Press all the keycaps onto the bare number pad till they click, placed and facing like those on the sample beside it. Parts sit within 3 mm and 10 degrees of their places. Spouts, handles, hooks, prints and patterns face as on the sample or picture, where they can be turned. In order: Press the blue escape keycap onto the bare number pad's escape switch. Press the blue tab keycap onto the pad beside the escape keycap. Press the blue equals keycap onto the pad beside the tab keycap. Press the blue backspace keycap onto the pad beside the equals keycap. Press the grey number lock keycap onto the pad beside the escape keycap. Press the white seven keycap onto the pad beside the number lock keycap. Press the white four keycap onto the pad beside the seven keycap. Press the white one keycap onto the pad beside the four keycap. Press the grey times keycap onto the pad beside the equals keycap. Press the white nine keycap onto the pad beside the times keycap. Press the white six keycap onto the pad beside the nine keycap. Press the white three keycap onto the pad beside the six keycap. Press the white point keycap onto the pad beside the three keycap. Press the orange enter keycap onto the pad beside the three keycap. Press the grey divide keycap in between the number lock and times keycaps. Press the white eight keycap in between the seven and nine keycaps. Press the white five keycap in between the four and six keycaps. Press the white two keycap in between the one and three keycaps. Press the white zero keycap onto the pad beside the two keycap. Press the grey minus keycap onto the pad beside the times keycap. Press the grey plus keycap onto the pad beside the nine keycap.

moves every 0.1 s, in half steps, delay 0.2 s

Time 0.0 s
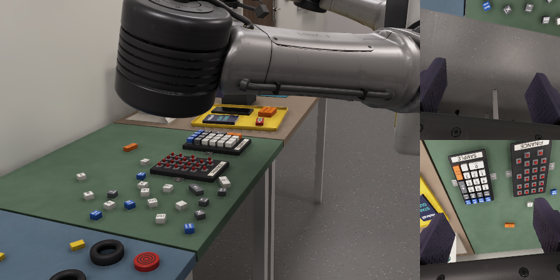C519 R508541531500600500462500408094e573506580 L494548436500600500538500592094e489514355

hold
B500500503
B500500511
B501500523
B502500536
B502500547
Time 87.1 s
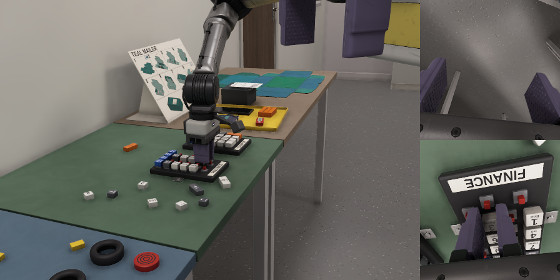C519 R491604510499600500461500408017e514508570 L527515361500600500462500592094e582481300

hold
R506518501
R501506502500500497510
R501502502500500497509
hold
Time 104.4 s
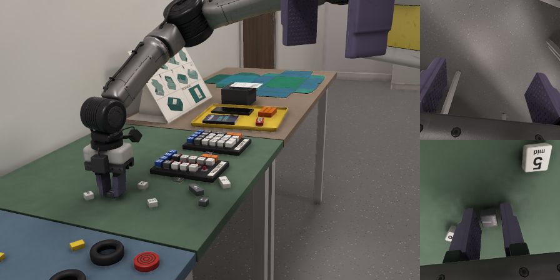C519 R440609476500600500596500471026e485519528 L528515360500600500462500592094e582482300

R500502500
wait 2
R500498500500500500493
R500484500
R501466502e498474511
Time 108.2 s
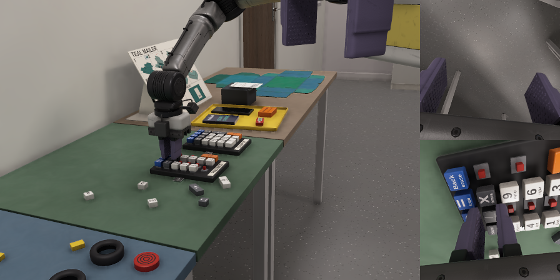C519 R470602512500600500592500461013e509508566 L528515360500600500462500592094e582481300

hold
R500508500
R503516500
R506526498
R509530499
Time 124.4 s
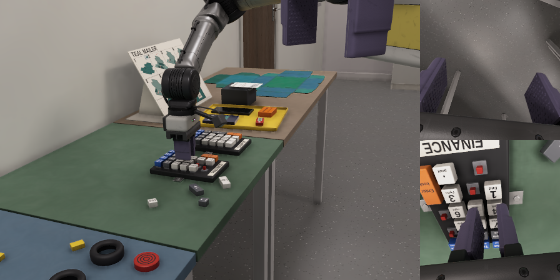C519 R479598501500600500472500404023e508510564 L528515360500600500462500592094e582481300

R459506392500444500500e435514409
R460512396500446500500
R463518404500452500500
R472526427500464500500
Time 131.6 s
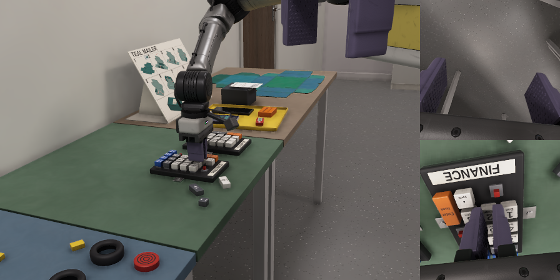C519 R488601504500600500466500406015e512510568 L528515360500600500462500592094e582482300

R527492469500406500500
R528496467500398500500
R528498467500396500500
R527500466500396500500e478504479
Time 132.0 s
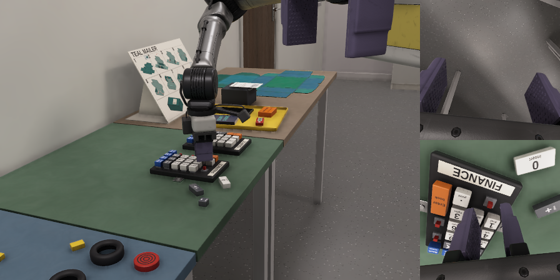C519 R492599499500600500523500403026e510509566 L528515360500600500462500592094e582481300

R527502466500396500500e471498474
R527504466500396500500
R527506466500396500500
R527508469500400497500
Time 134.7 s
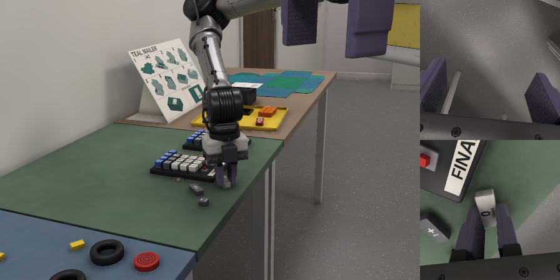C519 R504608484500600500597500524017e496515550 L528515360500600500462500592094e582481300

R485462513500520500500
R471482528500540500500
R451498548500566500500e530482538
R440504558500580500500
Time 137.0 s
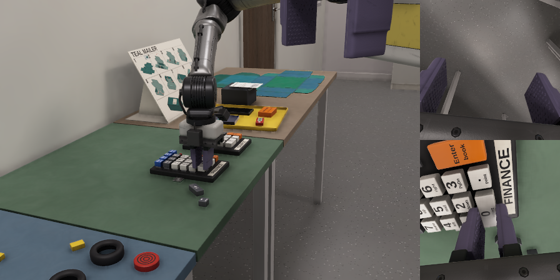C519 R490603497499600500592501461017e505509562 L528515360500600500462500592094e582481300

R500500500
R498494501
R495488503
R501490512
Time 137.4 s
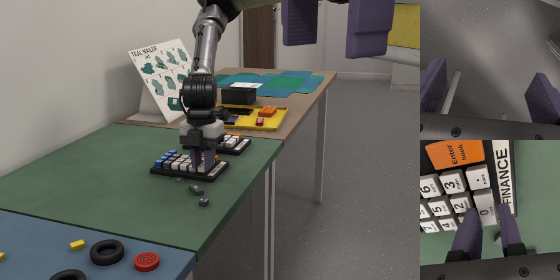C519 R491603497500600500592500461026e505509562 L528516360500600500462500592094e582481300

R508496519
R509500516
hold
hold
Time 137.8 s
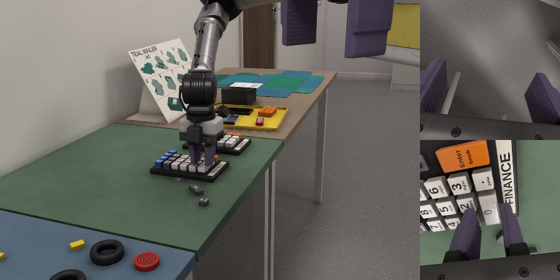C519 R491602499500600500592500461026e507508564 L528515360500600500462500592094e582481300

R500500497500500500481
hold
R500500500
hold
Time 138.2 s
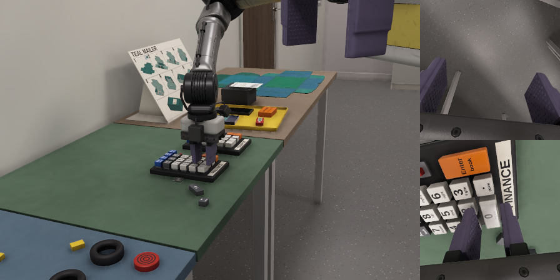C519 R491602500500600500592500461026e508508565 L528515360500600500462500592094e582481300

hold
hold
hold
R500508500
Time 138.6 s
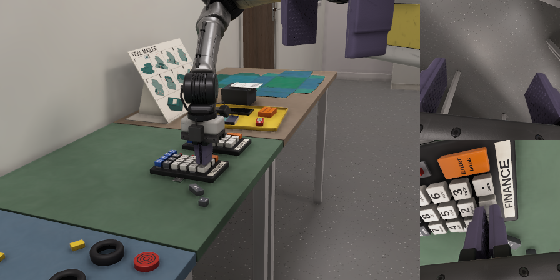C519 R491602500500600500592500461005e508508564 L528515360500600500462500592094e582481300

R503516500
R507526500
R509530499
R510530500
hold
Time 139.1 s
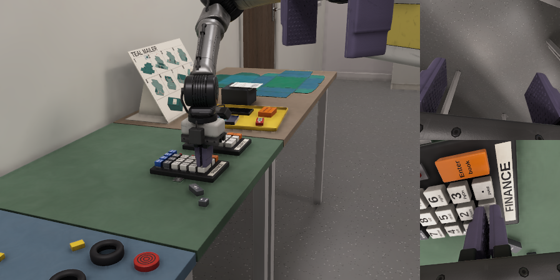C519 R492603500500600500592500461005e507509564 L528515360500600500462500592094e582481300

hold
hold
R504514499
R502496499502500499521
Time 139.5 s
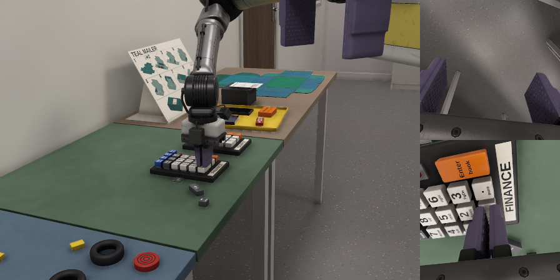C519 R492603500499600500592500461005e507509564 L527516361500600500462500592094e582481300

R499486496
R497478490
R497476465e478492479
R499478434
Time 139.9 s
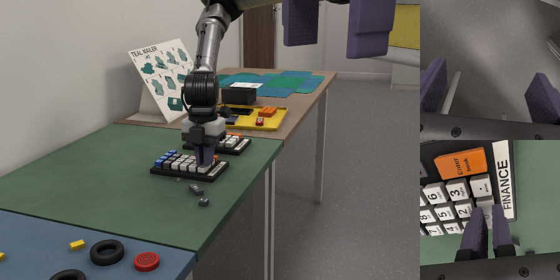C519 R492602499500600501592500461014e507509564 L528515360500600500462500592094e582482300

R500486401500498500500
R502496383500496500500
R503508380
R502516390500498500500e441528397
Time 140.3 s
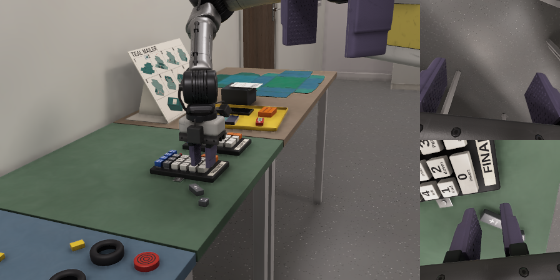C519 R492598484500600501593500462026e500509556 L528515360500600500462500592094e582481300

R503526419499498498500
R500532448
R499532478
R501528494
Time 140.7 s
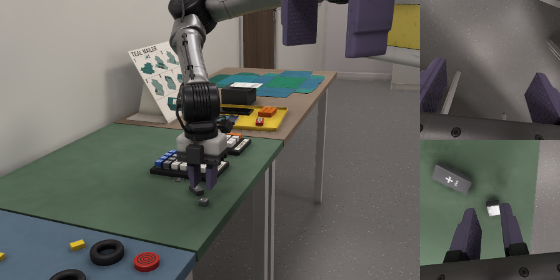C519 R492601465500600501593500464026e488515536 L528515360500600500462500592094e582481300

R501518502
hold
hold
hold
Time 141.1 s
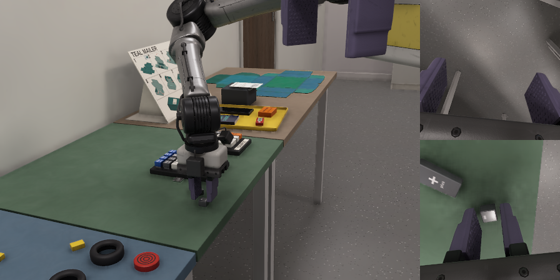C519 R492607462501600500593500464026e487519532 L528515360500600500462500592094e582481300

R500508500
R500516500500502503486
R500514500
R500506500500500500500
hold
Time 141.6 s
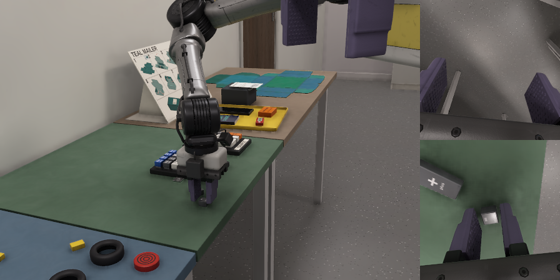C519 R492608462500600500593500463026e487520532 L528515360500600500462500592094e582481300

hold
hold
R500496500500500500493
R500482500
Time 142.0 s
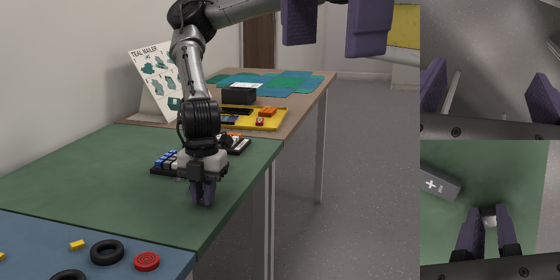C519 R492609462500600500593500463017e487520532 L528515360500600500462500592094e582481300

R500466503
R497450512
R493442527e508458539
R484452560e524456564
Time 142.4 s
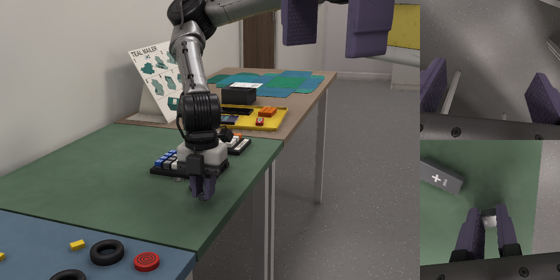C519 R492604463500600500593500463017e487518533 L528515360500600500462500592094e582481300

R474472595500502500500e544462589
R467490622e562468603
R464498634e572472601
R460504640500502500500e576472593
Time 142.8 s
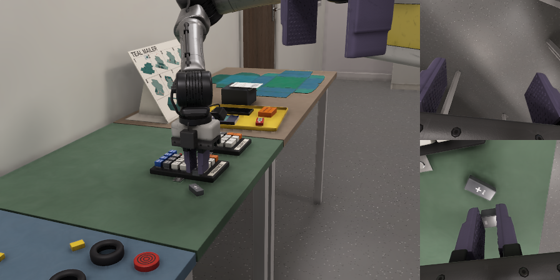C519 R488596474500600500593500463017e492510546 L528515360500600500462500592094e582481300

R461510638
R461512631
R466512621
R475508592
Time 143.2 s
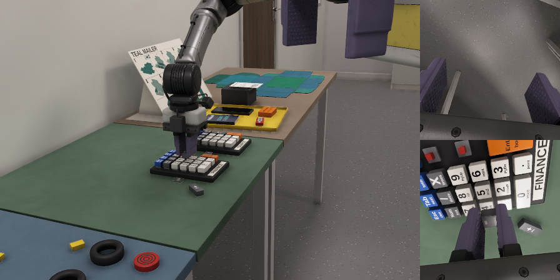C519 R481596502500600499592500462017e508505565 L528516360500600500462500592094e582482300

R483506559
R491504526
R496502508
R500500500500502500500
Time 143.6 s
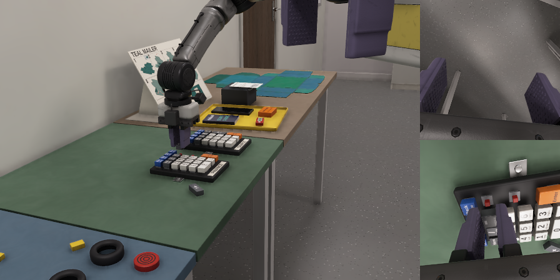C519 R475598523500600500592500462017e517503573 L528515360500600500462500592094e582481300

hold
hold
R500510497
R500522497
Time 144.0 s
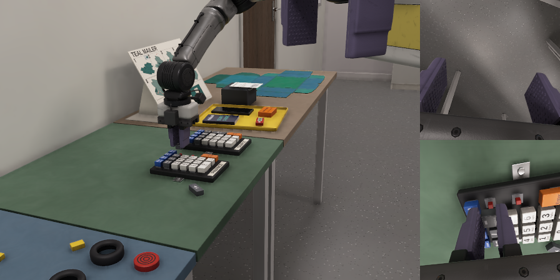C519 R475598523500600500592500461017e518503573 L528515360500600500462500592094e582481300

R502526499
R501522502
R503514500
R506510498
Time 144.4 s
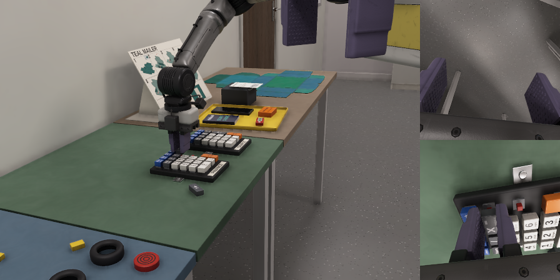C519 R475602523500600500592500461017e516504572 L528515360500600500462500592094e582481300

hold
R505504497502502499500
hold
hold
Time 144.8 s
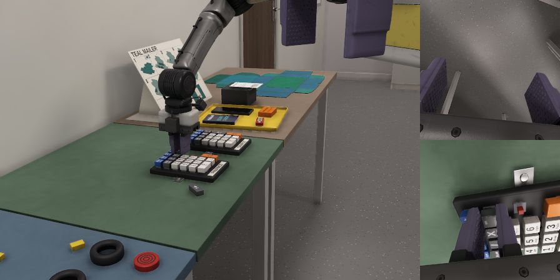C519 R475603523499600500592500461017e516505571 L528515360500600500462500592094e582481300

R502504496500500500510
R499502498500500500509
hold
R499500498
R499494498
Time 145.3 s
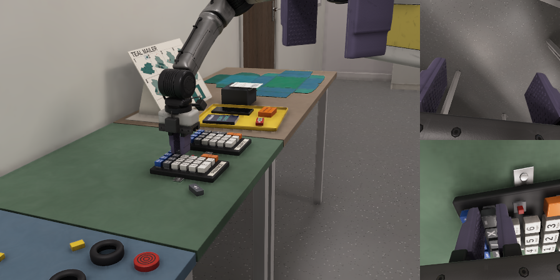C519 R475603523499600500592501460017e516505571 L528516360500600500462500592094e582481300

R500488500500500500484
hold
R500496500
hold
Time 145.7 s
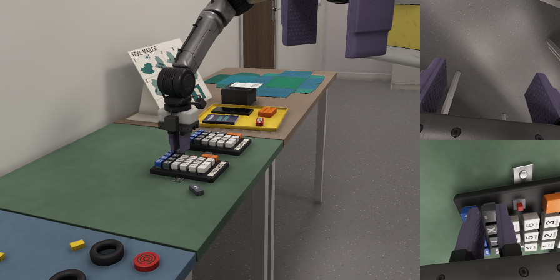C519 R475602523499600500592501460013e516504572 L528515360500600500462500592094e582481300

hold
R500508500
R503516500
R506526498
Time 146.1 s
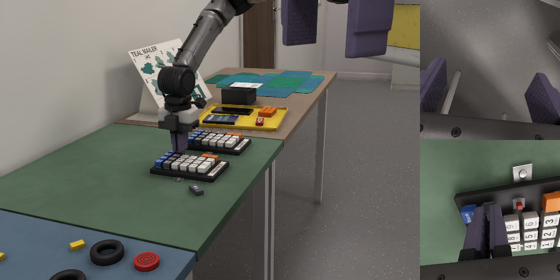C519 R475602523499600500592501460005e516504572 L528515360500600500462500592094e582481300

R509528499
R510530497
hold
hold
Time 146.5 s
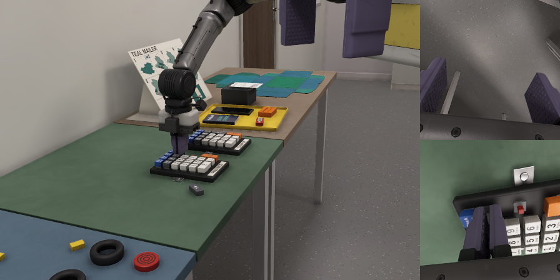C519 R475603523499600500592501460005e515505571 L527516361500600500462500592094e582481300

R504512499
R502496499500500497521
R500486497502498499500
R500478490500492500500
R504474468500480500500
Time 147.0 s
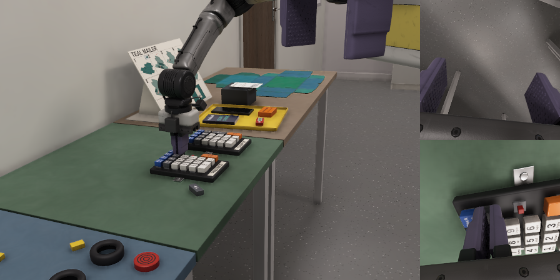C519 R475603523500600500592500460005e516505571 L528516360500600500462500592094e582482300

R514476441500466500500e480496485
R525484411500452500500e462500471
R529490396500442500500e446504455
R530498390500436500500e435510441
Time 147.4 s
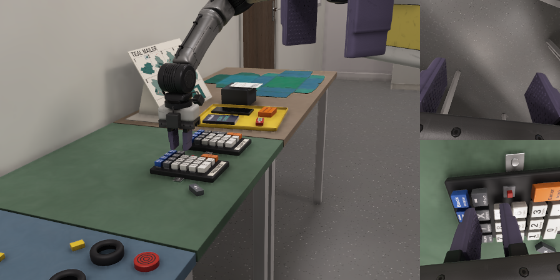C519 R476599518500600500595500469025e515504571 L528515360500600500462500592094e582481300

R530504390500436500500
R529514393500438500500
R528520401500444500500
R521528426499458498500
